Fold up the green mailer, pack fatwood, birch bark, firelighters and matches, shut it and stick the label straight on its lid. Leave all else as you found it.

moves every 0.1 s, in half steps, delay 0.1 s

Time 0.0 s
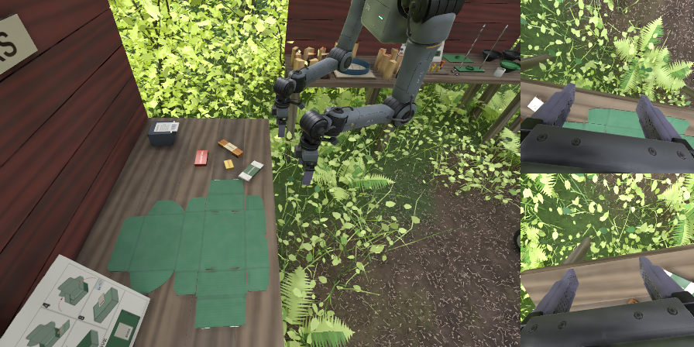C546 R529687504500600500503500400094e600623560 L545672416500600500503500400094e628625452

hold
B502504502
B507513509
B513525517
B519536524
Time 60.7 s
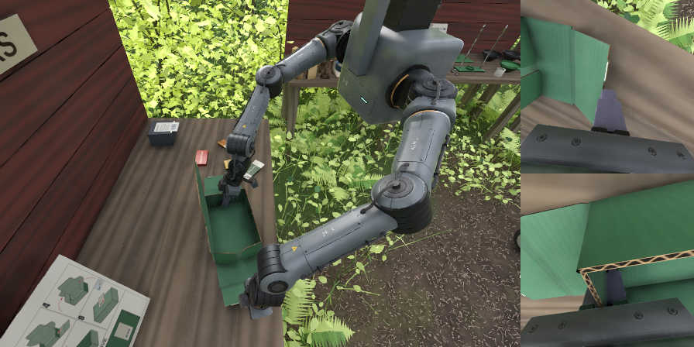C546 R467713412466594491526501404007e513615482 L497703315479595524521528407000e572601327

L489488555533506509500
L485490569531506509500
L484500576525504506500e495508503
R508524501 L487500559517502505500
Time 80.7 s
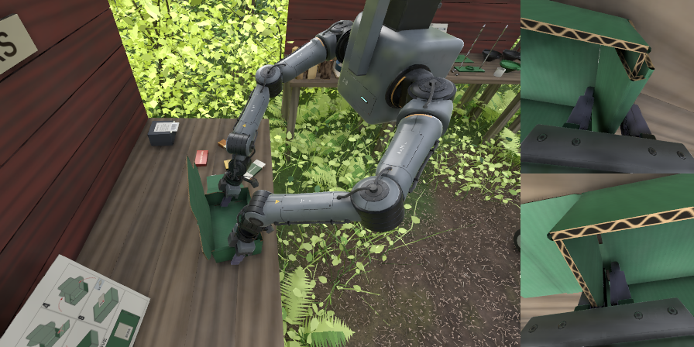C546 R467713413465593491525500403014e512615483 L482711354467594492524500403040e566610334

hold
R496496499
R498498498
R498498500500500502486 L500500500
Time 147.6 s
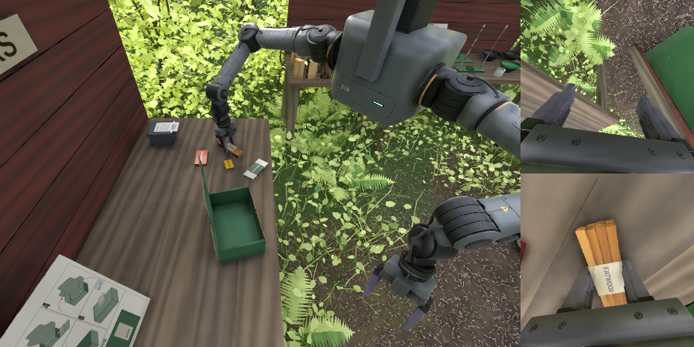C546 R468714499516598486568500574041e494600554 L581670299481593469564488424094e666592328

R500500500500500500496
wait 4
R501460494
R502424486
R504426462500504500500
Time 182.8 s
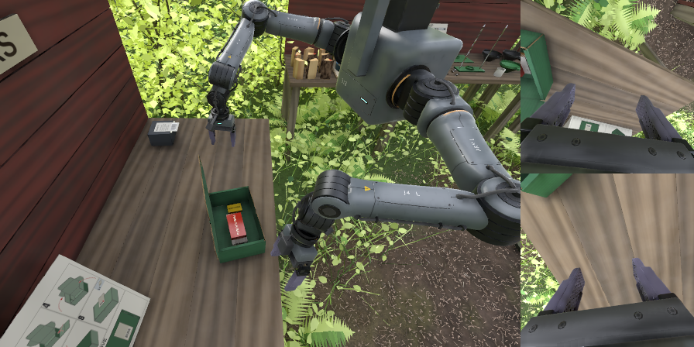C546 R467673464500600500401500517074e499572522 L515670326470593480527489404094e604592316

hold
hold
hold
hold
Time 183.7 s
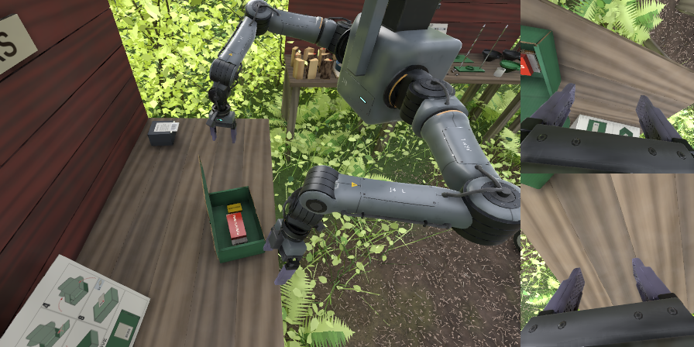C546 R467673466501600500402501521074e500573522 L513670327470593481524488404094e601592316

R490498474501554478500 L465480490502534498500
R492496474501554478500 L467482493503534496489
R492498474501554478500e502520450 L468484497503534496500
R490496474503554478496e502514450 L468484497503534496496
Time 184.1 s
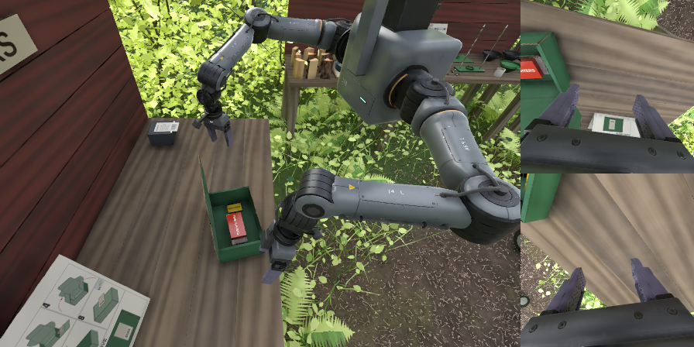C546 R465672460518598497421516558070e500579512 L505666325468594491498490401083e598591317

R490496472503554478500e505520446 L470484495503534496500
R490496472501554478500e506520452 L470486497502532498497
R490498474501554478500e509518457 L470490499500532498500
R488496474501554478496e509520459 L469492501501534496496
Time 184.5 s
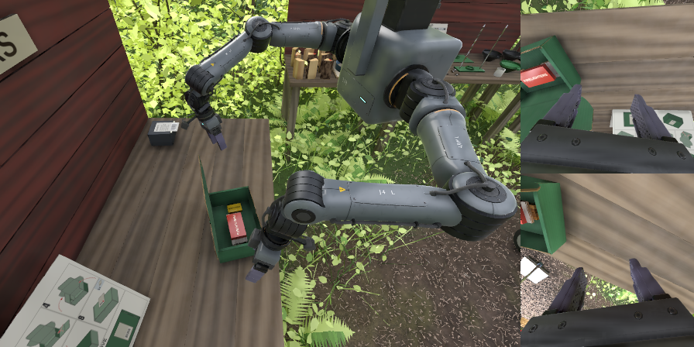C546 R463672454532594488455526586066e501583501 L499663325469595501472492404076e591590318

R486494471501554478500e508522465 L471492504503534496500
R487494470501554478500e509526471 L469492505502532498496
R489498470501554478500 L470496507503532496500
R486496471501554478496 L472498510503534496497
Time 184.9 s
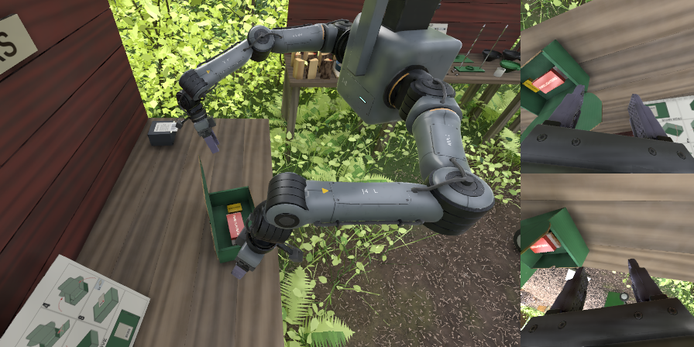C546 R460670447540588474500529596062e503589494 L492661326473596510449494414068e582589321

R484496471501554478500 L470498511500534498500e454482521
R484496471501554478500 L470500513501532496496e446480524
R484496471501554478500e505524495 L471502514503532496500e445484528
R484496471501554478496e499514506 L471506516503534496496e446484532
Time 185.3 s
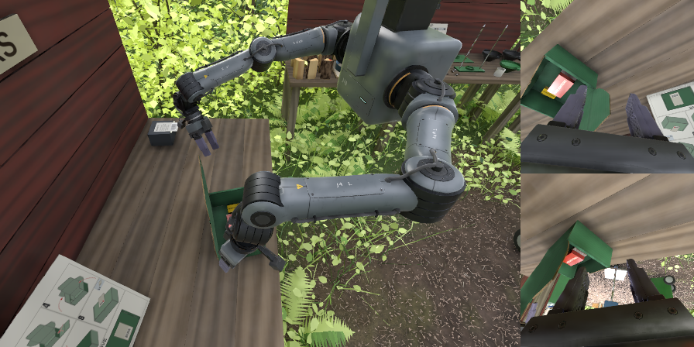C546 R457669441540581458543524587058e505595490 L485661328479596518428498431061e570585326

R484498473501554478500e500516502 L471506518501534496500e441482537
R482496473501554478500e502514502 L471506520501532496497e440482545
R480496471501554478500e502512498 L471506520503532496500e437484551
R478494472503554478496e503508496 L473508518503534496496e434488560
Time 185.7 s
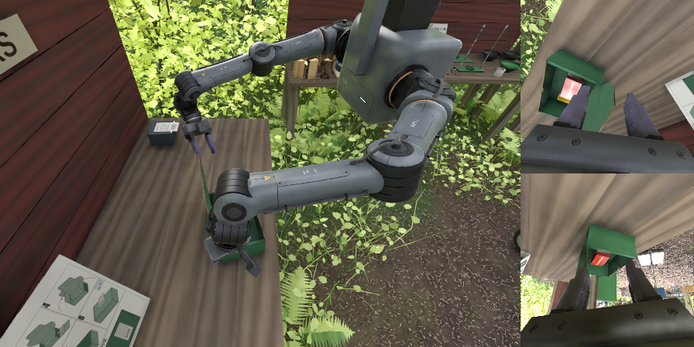C546 R453669435533575443578512561054e505599491 L479662332487596524413501451054e556581336

R480494473501554478500e506506489 L473508518503534496500
R482496475501550480500e509502479 L473506518500530498500
R490500486502530488500e507498483 L482502511500518500500
R499500494501510496500e503498492
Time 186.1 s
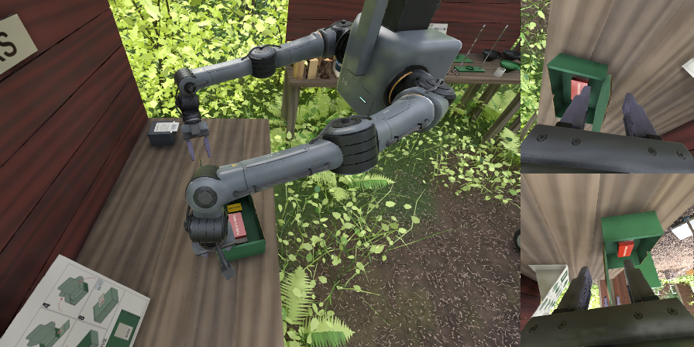C546 R448668429521572434596497527050e506599488 L473664337495596527404503474050e543582350

hold
L500500500
R500500500500498500490 L497504504500500500490
R504514486 L499520508
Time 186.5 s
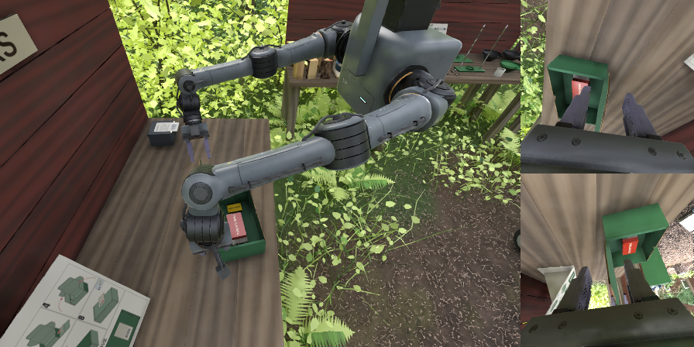C546 R449668429520572433597497525050e506599488 L473664336496596527403503474050e543583351

R508530473500500502480e501516504 L498538510500500500480
R514536466e502522511 L500546510
R509536467500500500473e498524514 L498548512500500500470
R507534469e503522505 L496548514
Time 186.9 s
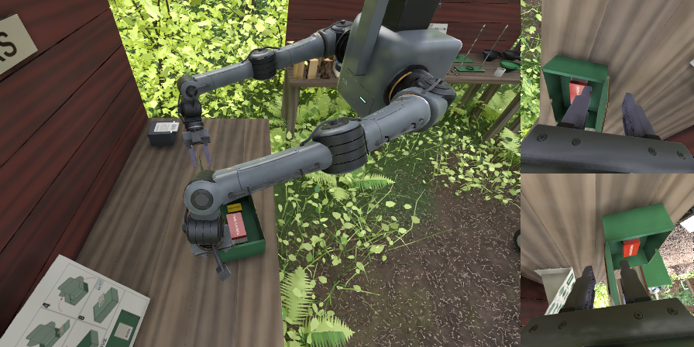C546 R450674423520572433597497526025e506604490 L473672339496596528403503474033e543588351

R509532471e507518495 L496544512
R505518481 L499526506500500502500
R501506492500502502500
hold
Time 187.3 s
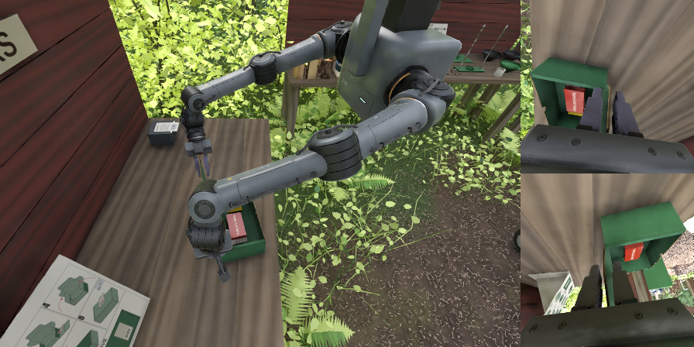C546 R452679418520572434597497526020e507606489 L472680341495596528403503475020e543591351

R500500500500500500480 L498498502500500500480
R500500502
L500500500
hold
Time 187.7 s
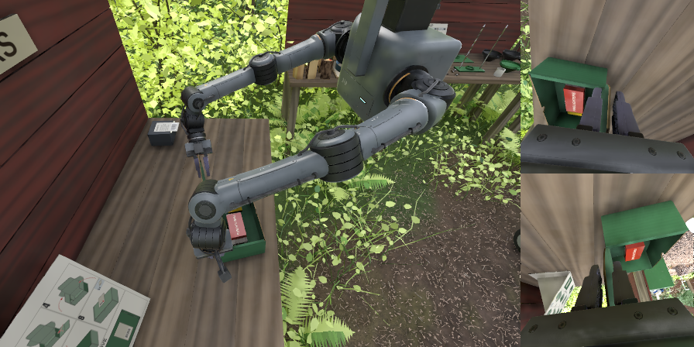C546 R452679418519572433597497525020e507606489 L472679341495596527403502474020e543591351

hold
hold
hold
hold
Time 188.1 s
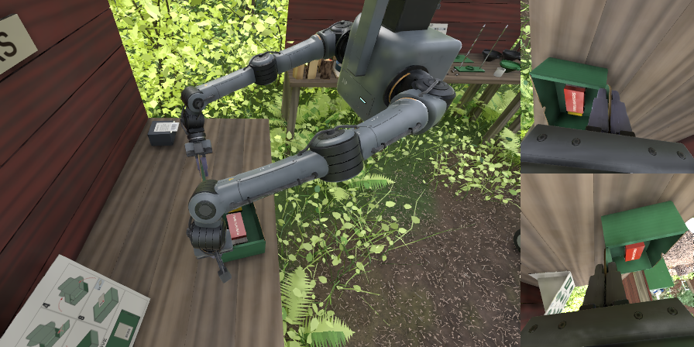C546 R452679418519572433597497525006e507606489 L472679341495596528403503475006e543591351

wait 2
R481488495497510506500 L500502500500496500500
R480488497497514506500 L502502500500490500500
R510504500498508498500e508490477 L506502501498488498500
R547528483500502488500e499528518 L508502499496490497500
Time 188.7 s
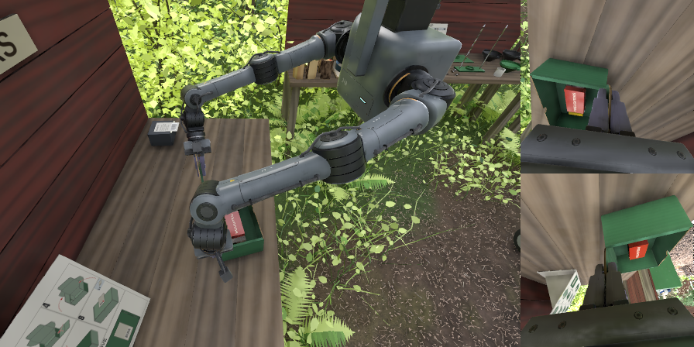C546 R450678417514573433598499519007e508605486 L472679341493596528405502470006e545591348

R548526477500500488500e495574570 L505500505498490498500
R521508495500508498500e503610598 L504502513502490500500
R509500507499522504500e522618591 L508502515500484502500
R509498506500532502500 L512502516500472500500
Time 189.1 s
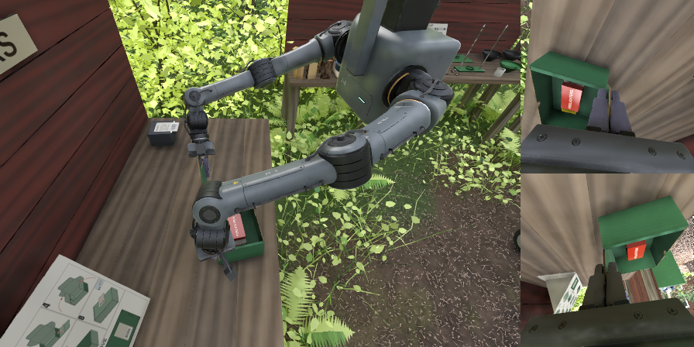C546 R454680417511572432599497513007e509625504 L473679340492596525408502461006e549590343

R512498502500536500500 L510500514500466500500
R512498498498536500500 L510500512502466500500
R515498496498536500500 L510500512502464500500
R515498494498536500500 L511500510502464500500
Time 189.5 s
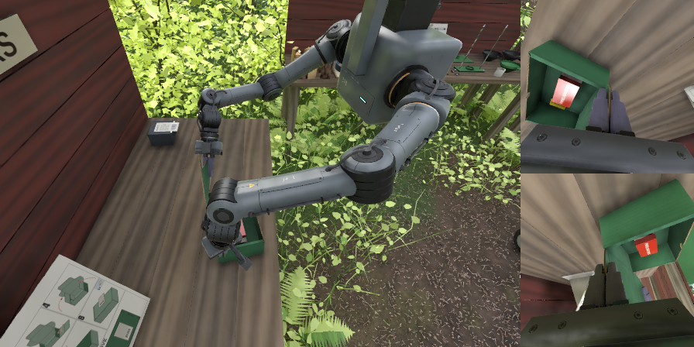C546 R456680418492573432599498486006e517641514 L476679343485597522420502439006e558592335

R515498492498536500500 L509500509502464500500
R516498490500536500500 L508500511502464500500
R516498490500536500500 L508500511500464500500
R516500490498534500500 L506500511500466500500
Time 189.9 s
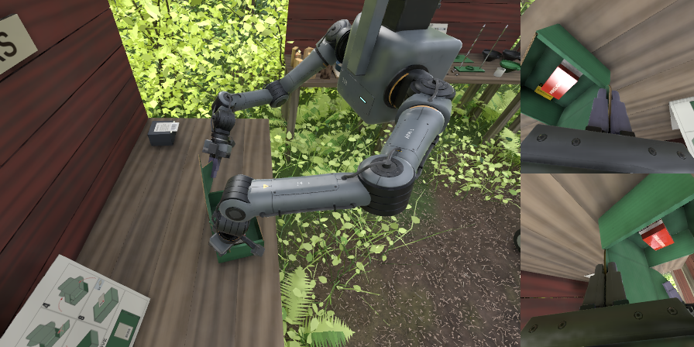C546 R459679417473573438591499459006e525649516 L478679345480597517440501420006e564594330

R514500490498534500500 L506500511500466500500
R512498488500536500500 L506500513500464500500
R512498486500536500500 L504500513500464500500
R512498488500534500500 L504500513500466500500
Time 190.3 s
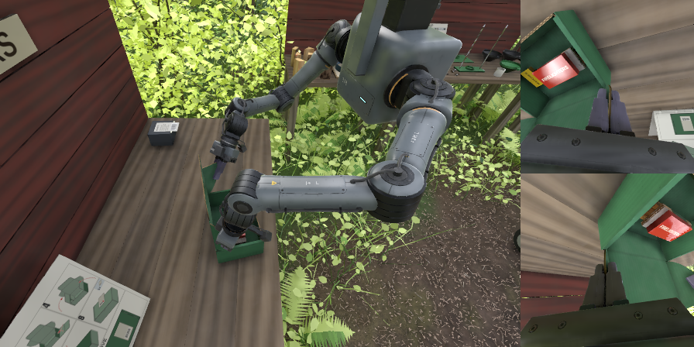C546 R461679416457574448577499436006e531654515 L479679348476597510464501407006e567595329

R512498488500534500500 L502500512500466500500
R510498487500534500500 L502500512500464500500
R508498487500534500500 L500500514500464500500
R508500487500534500500 L500500514500466500500
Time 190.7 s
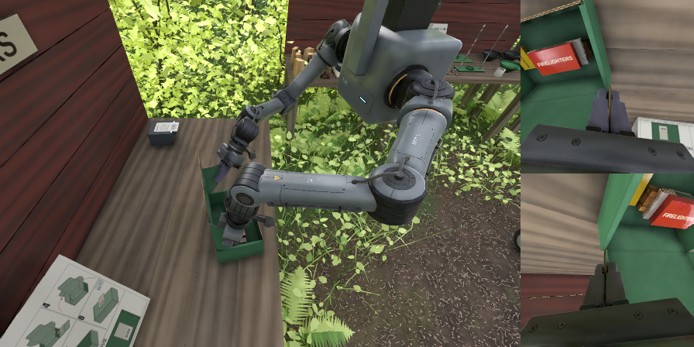C546 R464679413445574461557500418006e531654513 L480679350475597503491501400006e566597329

R506500485500534500500 L500500514498466500500
R506498485500534500500 L498500514498464500500
R508500487499532504500 L500500514500468502500
R510502489499528508500 L502504511499474508500
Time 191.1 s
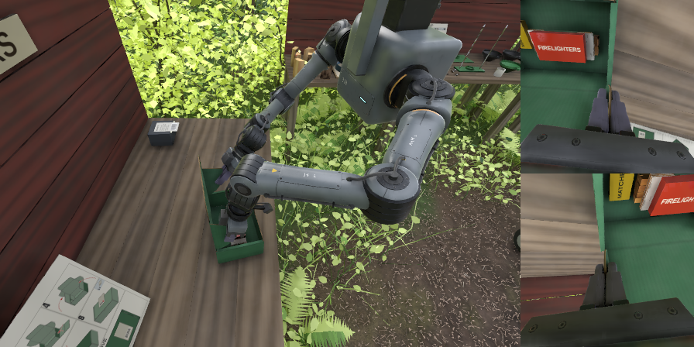C546 R465679411436574478533500405006e527650507 L480679354475597496518500402006e564598331

R513506494495518517500 L509508509496482515500e523504485
R516510501492506527500 L513514506492492527500e545510475
R518514503491500533500 L517518505491500533500e559518471
R515516504490500535500 L517520505491500533500e561518471
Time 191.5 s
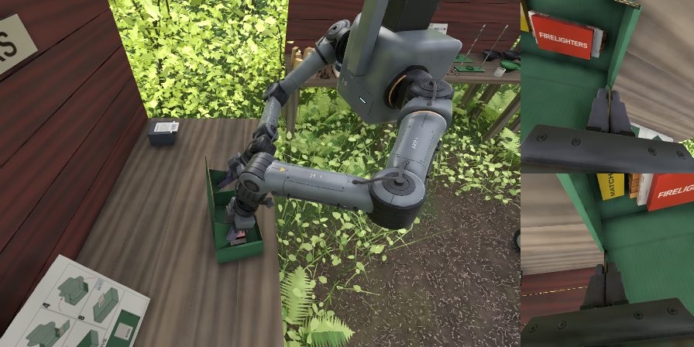C546 R468681410423562482522499402006e517640510 L482681355460591489529501404006e574600326

R514518502490500535500 L515520504491500533500e556518479
R514520504492500535500 L514522504491502533500
R514522504492500535500 L512524504491502533500
R512522504492500535500 L512524504491500531500
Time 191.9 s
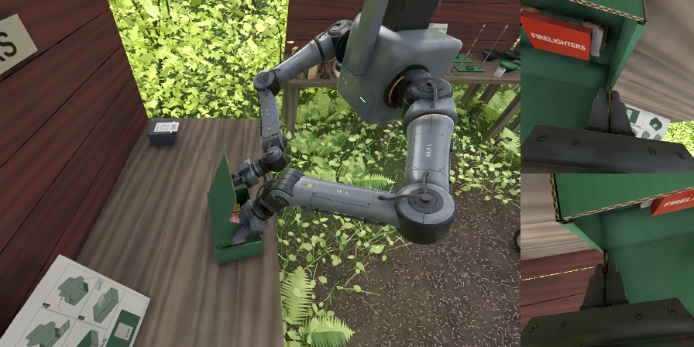C546 R471685411410538479522498402006e510625500 L485685356437576483528502404006e586605321

R508514503494500525500 L510518502492500523500
R504506501496500514500 L506508499
hold
R500500500500500502500
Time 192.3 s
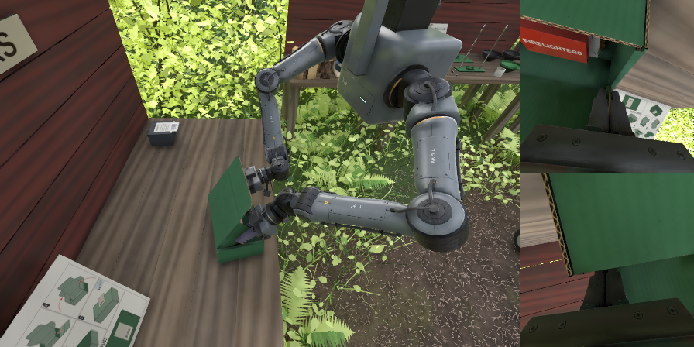C546 R472688411405524478522498403006e511622493 L487688357427566480528502404006e590607321

L498502500500498498511
hold
hold
L500500498
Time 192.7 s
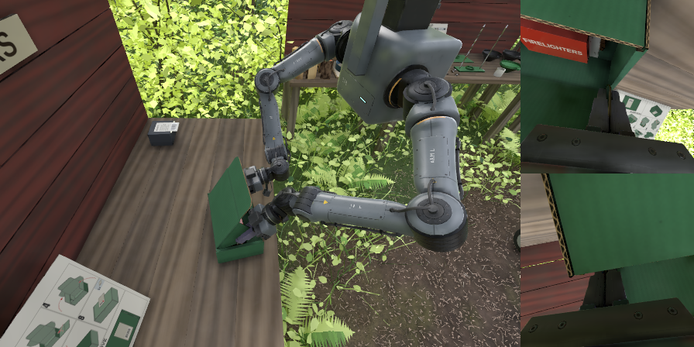C546 R472688411406524478523498403006e511622493 L486688357428566480528502404006e590607321

hold
hold
L500500502500500500505
L527500508501502494500
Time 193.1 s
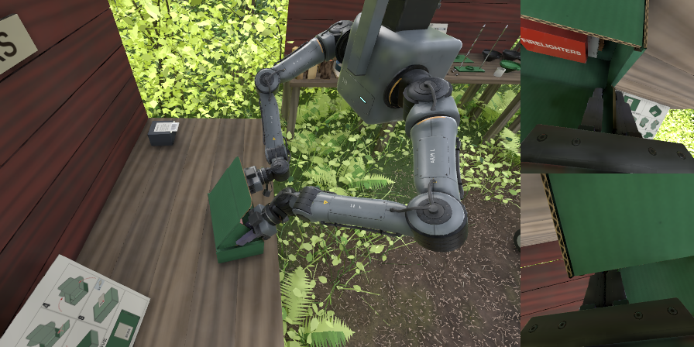C546 R472688411405524478522498403006e511622493 L486688356428566480528502404023e590607321

L572500518500506486508
L584492509497510483500
L564484490490516484510
L539478472486522488500
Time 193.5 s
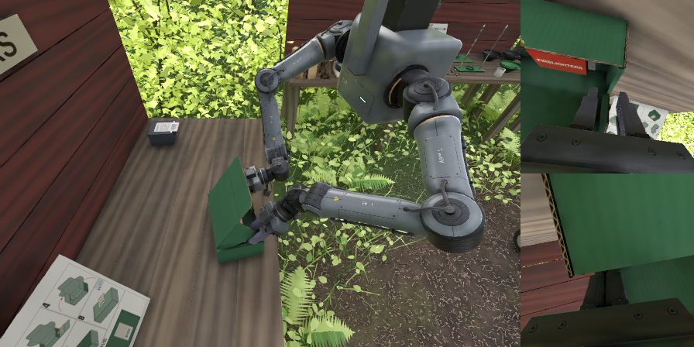C546 R472688411405524478522499403006e511622493 L500686358433573483523498403037e599603318

L527472460481526491509
L521470457479528491500
L519470454479528491509
L519470456479528493500
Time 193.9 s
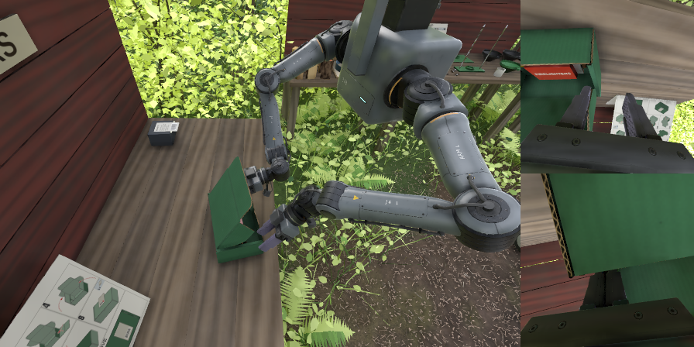C546 R472688411405524478522498403006e511622493 L506680350436575485502482402056e610597316

L517470458479526493506
L512468465479526493500
L506466473479528493504
L499464482479528493500
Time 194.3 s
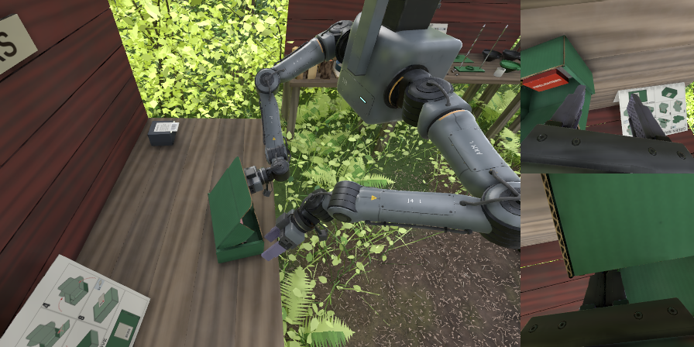C546 R472688411405524478522498403006e511622493 L509673341437576486480467408069e617593316

L492464489481526491500
L485462496479526491500
L477460504479528493500
L471460514479528493500
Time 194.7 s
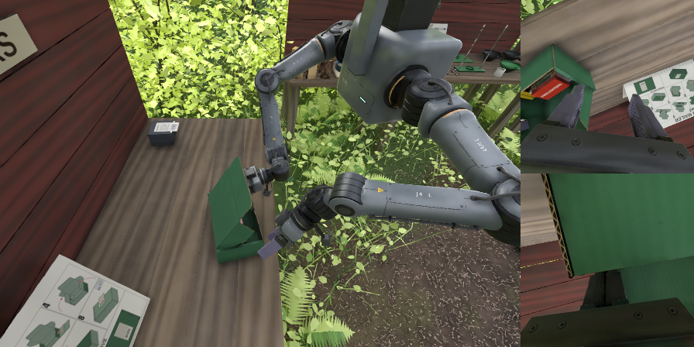C546 R472688411405524478522498403006e511622493 L507665339439578487459455421069e615592316

L469458517479526493500e453488501
L467458519479526493500e451488500
L465458519479526493500e449492500
R500498500 L466460521481526491500e447490504
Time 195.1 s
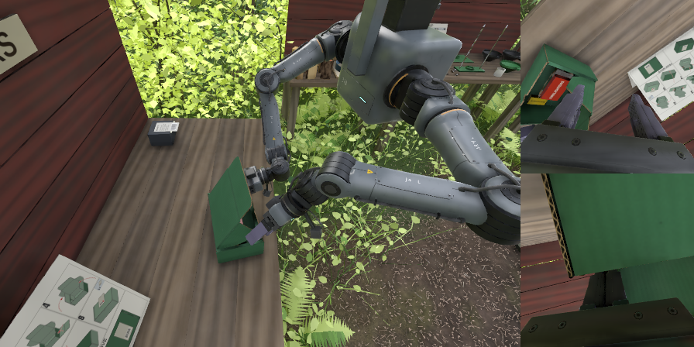C546 R472688411405524478522499403006e511622493 L500656343441579487441446439069e604590316

L467456519479528491500e446482506
L467458519479528493500
L466460523481526493500
L467464531483522493500
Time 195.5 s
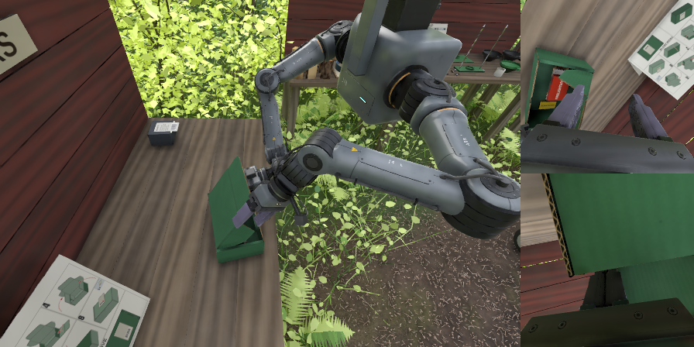C546 R472688411405524478522499403006e511622493 L493646348443581487427443462069e593586318

L469472542485520494500
L471482556488514496500
L472492575494508499500
L472500589498504500500e421476536
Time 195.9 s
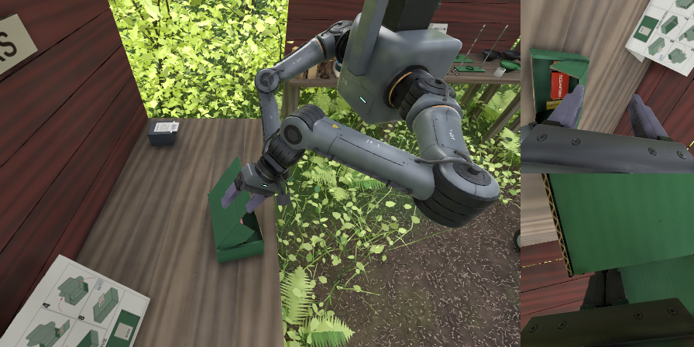C546 R472688411405524478522499403006e511622493 L486641358444582486421442478069e579583322

L472504597e418456546
L474506599e418444556
L474508599e421444564
L481504570e443462552
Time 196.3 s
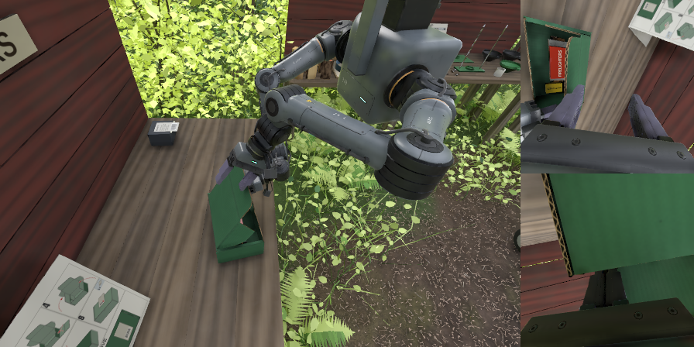C546 R472688411405524478522499403006e511622493 L480642380444582486421442480069e561572335

L493500529
L501500504
R500500498
hold
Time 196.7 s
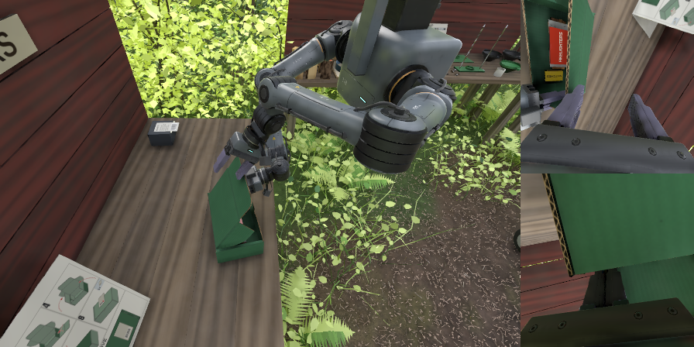C546 R472688411405524478522498403006e511622493 L478642387444582486421442480069e558570337

hold
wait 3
L520518503
L537536508
L539548508
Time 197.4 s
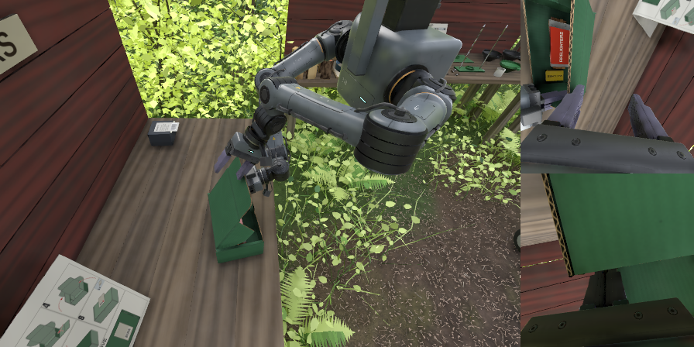C546 R472688411405524478522499403006e511622492 L481645387444582486421442480068e558572336

L533556507
L519564505498500498503
L506566503e491528503
L492564499500500500500e489528504
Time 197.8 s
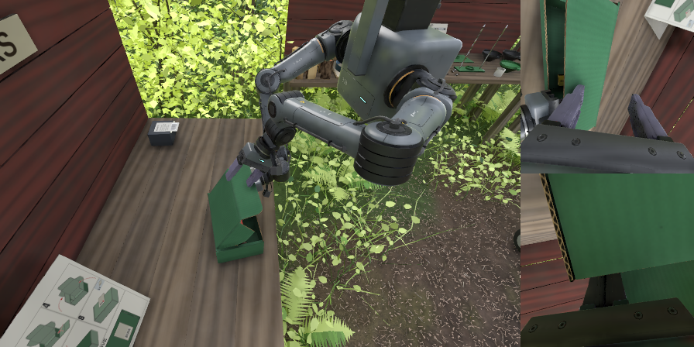C546 R472688411405523478522499403006e511622492 L487656388444582486421443480068e557578336

L481560495
L471550491
L467538491
L479520493
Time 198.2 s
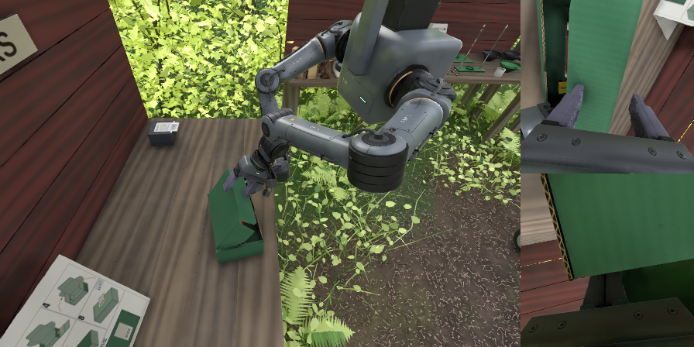C546 R472688411405524478522499403006e511622493 L482667388444582486421443480071e555584337

L496508497500500500489
L512502502
L524500504500500502480
L527500506
